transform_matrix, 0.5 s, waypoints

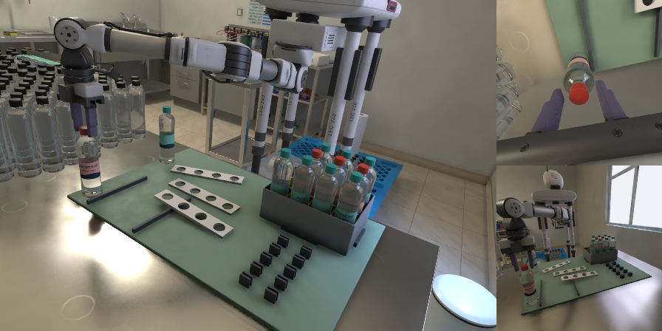R 867 -231 201, 0 0 -100, -1 100 0, 47. Base. Camera 1297 517 513, -77 -47 -43, -56 82 11
matrix: -1.000 -0.009 0.001 0.867 -0.009 1.000 0.004 -0.231 -0.001 0.004 -1.000 0.201; gripper: 0.047
base: 0.000 0.000 0.000

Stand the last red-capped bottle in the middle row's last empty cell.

matrix: -1.000 -0.008 0.002 0.867 -0.008 1.000 0.005 -0.231 -0.002 0.005 -1.000 0.198; gripper: 0.000
